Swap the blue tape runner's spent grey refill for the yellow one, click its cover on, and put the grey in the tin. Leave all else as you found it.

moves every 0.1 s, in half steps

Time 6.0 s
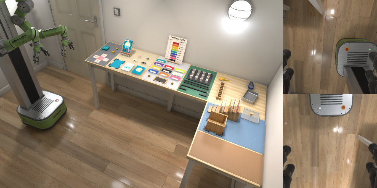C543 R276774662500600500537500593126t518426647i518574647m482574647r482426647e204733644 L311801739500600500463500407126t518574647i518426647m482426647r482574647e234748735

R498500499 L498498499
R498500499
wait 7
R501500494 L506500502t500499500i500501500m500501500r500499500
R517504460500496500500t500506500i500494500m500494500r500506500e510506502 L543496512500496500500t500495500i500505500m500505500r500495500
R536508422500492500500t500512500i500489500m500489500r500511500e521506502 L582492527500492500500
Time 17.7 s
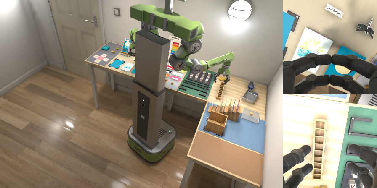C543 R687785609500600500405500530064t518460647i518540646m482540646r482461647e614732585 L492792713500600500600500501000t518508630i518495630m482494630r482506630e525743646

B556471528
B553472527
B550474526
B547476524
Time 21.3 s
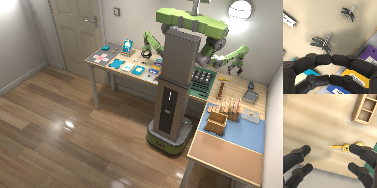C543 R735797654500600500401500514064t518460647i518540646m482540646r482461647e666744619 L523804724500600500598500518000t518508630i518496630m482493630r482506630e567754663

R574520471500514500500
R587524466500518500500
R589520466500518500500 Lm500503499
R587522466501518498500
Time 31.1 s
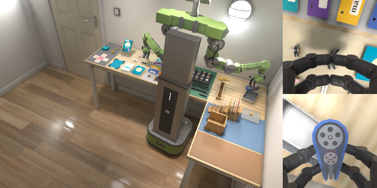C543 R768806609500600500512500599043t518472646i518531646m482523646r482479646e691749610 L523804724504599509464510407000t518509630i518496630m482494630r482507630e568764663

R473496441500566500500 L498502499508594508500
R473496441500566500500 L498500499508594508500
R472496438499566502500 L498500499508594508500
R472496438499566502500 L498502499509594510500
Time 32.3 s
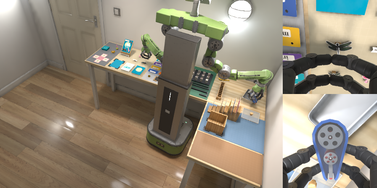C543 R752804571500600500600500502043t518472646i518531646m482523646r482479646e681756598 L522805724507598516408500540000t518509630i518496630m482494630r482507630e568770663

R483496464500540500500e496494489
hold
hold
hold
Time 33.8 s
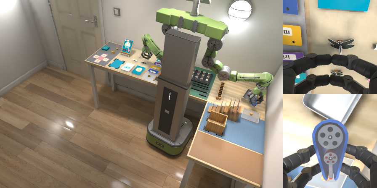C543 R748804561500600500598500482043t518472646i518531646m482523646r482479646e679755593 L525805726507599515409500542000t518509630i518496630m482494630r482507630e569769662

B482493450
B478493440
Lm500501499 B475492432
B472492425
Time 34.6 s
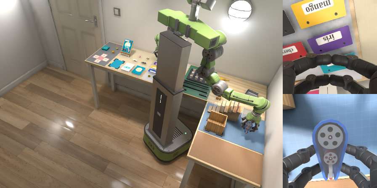C543 R705804487500600500584500446043t518472646i518531646m482523646r482479646e654755543 L562805725513598512432500574000t518509630i518496630m482493630r482506630e579769649

B473492427
B476492434
B480493443
B483494454
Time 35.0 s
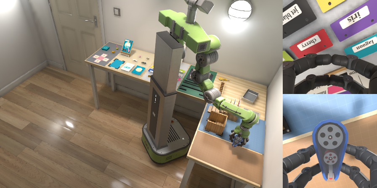C543 R674804458500600500572500430043t518472646i518531646m482523646r482479646e635755524 L580805719515598509448500585000t518508630i518496630m482493630r482506630e581769642

B487496466
B492498479
B497499490
B501496491
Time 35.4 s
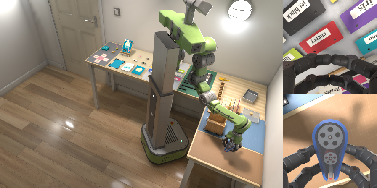C543 R661804450500600500567500426043t518472646i518531646m482523646r482479646e627755517 L585805716516598508454500589000t518508630i518496630m482493630r482506630e582769640

L503502503 B503491482
B504485468
Lm500503499 B504480455
B505474444
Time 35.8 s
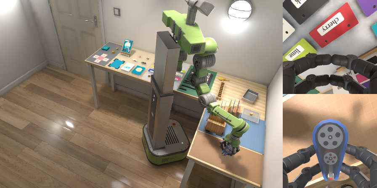C543 R652803440500600500561500420043t518472646i518531646m482523646r482479646e624755509 L599805711516599506461501592000t518508630i518496630m482493630r482506630e589769635

Lt500499499 B505470435
B506467428
B506465423
Lm500502499 B507464420
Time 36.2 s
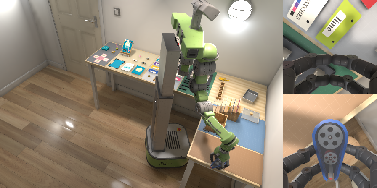C543 R627804415500600500543500410043t518472646i518531646m482523646r482479646e613755489 L629805692517598503481500598000t518509630i518496630m482494630r482507630e604769619

B506464419
B506464421
B506465425
B506469431
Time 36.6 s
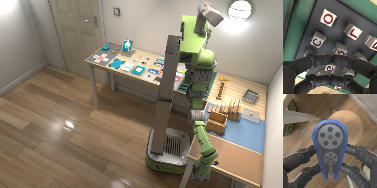C543 R593804394500600500522500402043t518472646i518531646m482523646r482479646e596755470 L657805664517599499503500600000t518509630i518496630m482494630r482507630e616769599

B505473439
B505477449
B504482461
B503488473
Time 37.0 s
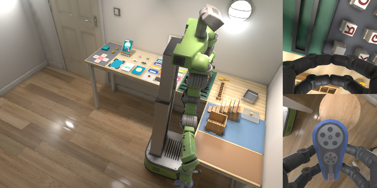C543 R567804385500600500507500400043t518472646i518531646m482523646r482479646e582755460 L672805642517599497518500598000t518509630i518496630m482494630r482507630e622769584

B501494487
hold
hold
hold
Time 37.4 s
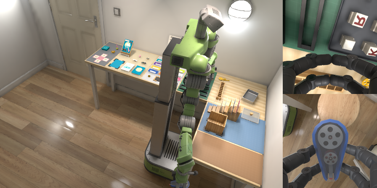C543 R564804385500600500505500400043t518472646i518531646m482523646r482479646e580755459 L674805639517598496521500598000t518509630i518496630m482494630r482507630e622769582

hold
hold
hold
hold
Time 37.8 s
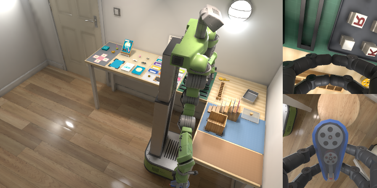C543 R564804385500600500505500400043t518472646i518531646m482523646r482479646e580755459 L674805639517598496521500598000t518509630i518496630m482494630r482507630e622769582

hold
R535500504500472500500 L545498491500514500500
R571504507500444500500 L588496477500528500500
R589506510500432500500 L611496465500536500500
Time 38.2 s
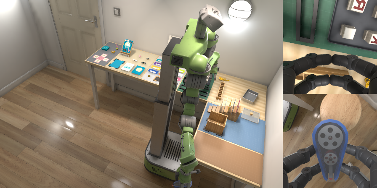C543 R570804385500600500523500403043t518472646i518531646m482523646r482479646e582755460 L682804636516599495530500595000t518509630i518496630m482494630r482507630e625769585

R590506513500430500500 L609496455500534500500
R588504512500430500500 L603496444498534499500
R583506514501430498500 L596494435499534497500
R580506517501432498500 L588494427499534497500
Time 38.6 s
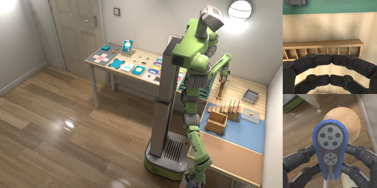C543 R589806387499600500567501426043t518472646i518531646m482523646r482479646e588756463 L704804625514599491552500585000t518509630i518496630m482494630r482507630e634768591

R579506519499432497500 L582494420499532497500
R578506521499430497500 L576494415498532499500i500503499
R577506524501430498500 L569494410498532499500
R576506526500432500500 L561492404498532499500
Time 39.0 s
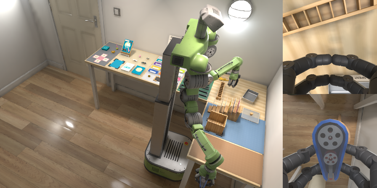C543 R605807391500600500594500467043t518472646i518531646m482523646r482479646e592756467 L720803608512599488570500571000t518509630i518496630m482494630r482507630e644766591

R574506530500432500500 L554494399499530497500
R572504531501430498500 L547492396499530497500
R571504533501430498500e513490514 L538494392498530499500e534496476
R570506535501432498500 L530494389498530499500e532496472
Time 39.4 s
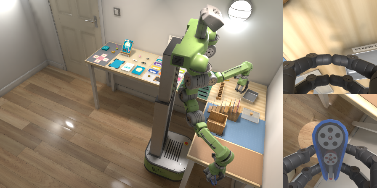C543 R621809398500600500599500516043t518472646i518531646m482523646r482479646e595755470 L730802586509599486584500555000t518509630i518496630m482494630r482507630e652764587

R567506537501432498500 L524494388498530499500e531494470
R565506541501432498500 L516494387498528499500e527494468
R564506543500430500500 L508492386498528499500
R564504543500430500500 L499492386498528499500
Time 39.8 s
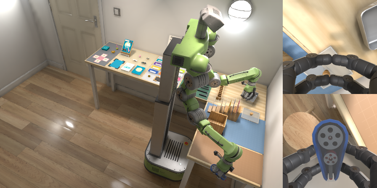C543 R635810406499600500579500561043t518472646i518531646m482523646r482479646e598754473 L734801562506599484593500536000t518509630i518496630m482494630r482507630e657763580

R563504547501432498500 L492494388498528499500
R562504548501432498500 L485494389498528499500
R558506551501430498500 L480494389498528499500
R558506553501430498500 L473494390498528499500
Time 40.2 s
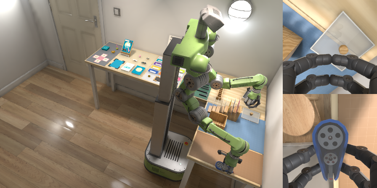C543 R648812415499600500540500592043t518472646i518531646m482523646r482479646e600754476 L732800539503599483599500517000t518509630i518496630m482494630r482507630e660761572

R556506557501432498500 L466494392500526500500
R555504559500432500500 L459494393500526500500
R555504561500432500500 L452496394498526499500
R554504562501432498500t500532486i500454477r500541477 L446500398497526501500i500502499m500501499
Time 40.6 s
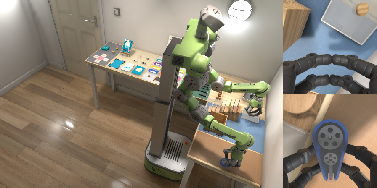C543 R660813427499600500492500600043t518472646i518531646m482523646r482479646e602753479 L724799516500599483600500498000t518509630i518496630m482494630r482507630e659759563

R551504563501432498500 L441504405497526501500
R549506567501430498500e512492512 L436504407498528499500
R549506569501430498500e512488512 L430506411498528499500m500502499e483502464
R547506573501430498500e514490513 L423508415500526500500e483502464
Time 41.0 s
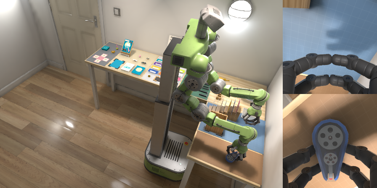C543 R671815440500600500445500583043t518472646i518531646m482523646r482479646e605752481 L711800496497599484598500478000t518509630i518496630m482493630r482506630e656759556

R544504575500432500500e516496513 L423514421499524502500e479504467
R543504577500432500500e510496507 L430540435497522501500e478510475
R540506574501436498500e517500512 L441570451497518501500e486508492
R527512549501458498500 L448588460498516499500
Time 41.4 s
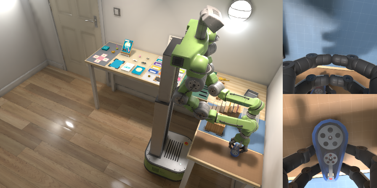C543 R680816456500600500412500548043t518472646i518531646m482523646r482479646e608751484 L696809482493599484593501463000t518509630i518496630m482493630r482506630e652760550

R511516520 L451588466498514499500
R498520504 L466564477
R498516499 L484534487
R497510501 L494518493
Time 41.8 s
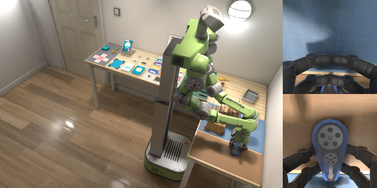C543 R681820458500600500409500541043t518472646i518531646m482523646r482479646e608753484 L689822476492599485591500457000t518509630i518496630m482493630r482506630e649762549

L495514496
R499500502 L496508498
hold
hold
Lm500503499
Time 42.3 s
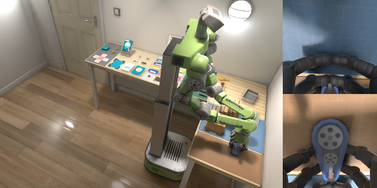C543 R681821458500600500409500542043t518472646i518531646m482523646r482479646e609753484 L689824475493598484591500458000t518509630i518496630m482494630r482507630e649762548

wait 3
L499498502
Lm500502499
hold
L499498502i500501499
L498498499
L498500495
L497502492
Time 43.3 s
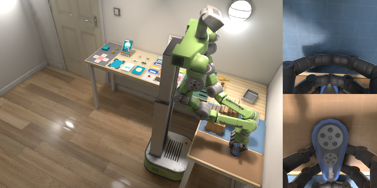C543 R681821458500600500409500542043t518472646i518531646m482523646r482479646e609753484 L689824474493598484591500458000t518509630i518496630m482494630r482507630e649762548

L496500494
R497498501 L497500497
R497492501
R499488502
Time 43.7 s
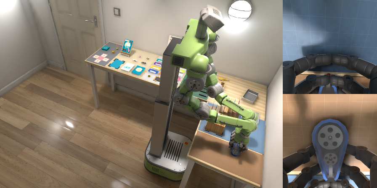C543 R681820458500600500409500542043t518472646i518531646m482523646r482479646e608753484 L688824473493598484591500458000t518509630i518495630m482494630r482507630e649761547

R501486503
R501484503 Li500502499
R501484503 Lr500498499
R499482502
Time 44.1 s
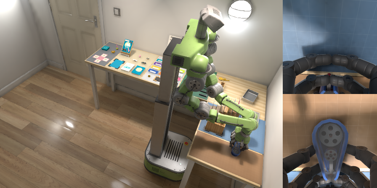C543 R681817458500600500409500542043t518472646i518531646m482523646r482479646e608752484 L688824473493598484591500458000t518509630i518496630m482494630r482507630e649761547

R497486503
R498484504
R498484504
R499484502
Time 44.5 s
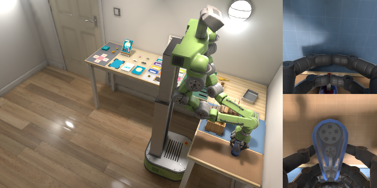C543 R681814458500600500409500542043t518472646i518531646m482523646r482479646e608751485 L688824473493598484591500458000t518509630i518496630m482494630r482507630e649761547

R497482501
R499486502
R499492502
hold
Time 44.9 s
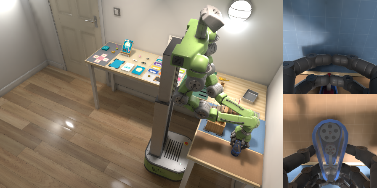C543 R681812458500600500409500542043t518472646i518531646m482523646r482479646e608750485 L688824473493598484591500458000t518509630i518496630m482494630r482507630e649761547

Li500503499
hold
Lt500498500
hold
Lt500498499i500502498
R497498503
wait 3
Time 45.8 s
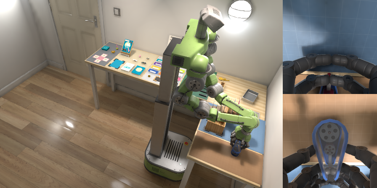C543 R681812458500600500409500542043t518472646i518531646m482523646r482479646e608750485 L688824473493598484591500458000t518508630i518496630m482494630r482507630e649761547

R485498470 L497482501t500500499i500501499m500500499r500500499
R469498435 L494466493503500497500t500506500i500493500m500493500r500507500
R459498417 L483456469511500496500t500512502i500485501m500485501r500515501
R459498417 L472458444518500493500t500512501i500483501m500484501r500516501
